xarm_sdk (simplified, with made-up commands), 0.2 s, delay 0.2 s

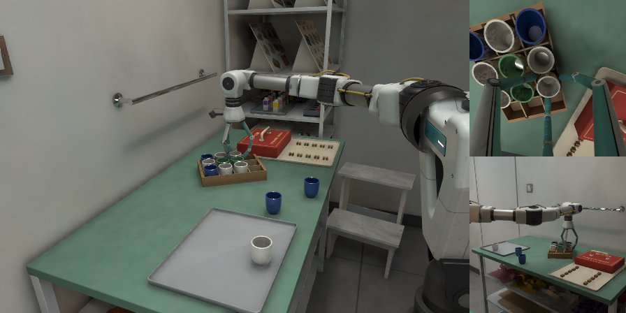R 603 -580 53, 0 0 -100, -34 -94 0, 57, tips 0 -35 199, 30 17 199, -30 17 199. Base. Camera 295 627 548, 23 -90 -37, -97 -24 -3
arm.set_servo_cartesian([603.2, -580.1, 53.2, 179.9, 0.2, -19.9])
arm.set_gripper_position(275)
arm.move_thumb(0.0, -35.0, 199.4)
arm.move_index(29.9, 17.4, 199.0)
arm.move_middle(-29.8, 17.4, 199.1)
base.move(0.0, 0.0, 0.0)

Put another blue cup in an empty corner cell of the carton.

arm.set_servo_cartesian([577.0, -540.9, 98.1, 179.9, 0.1, -19.9])
arm.set_gripper_position(277)
arm.move_thumb(0.0, -34.8, 199.6)
arm.move_index(30.5, 18.1, 199.0)
arm.move_middle(-30.8, 17.4, 199.1)
base.move(0.0, 0.1, 0.0)
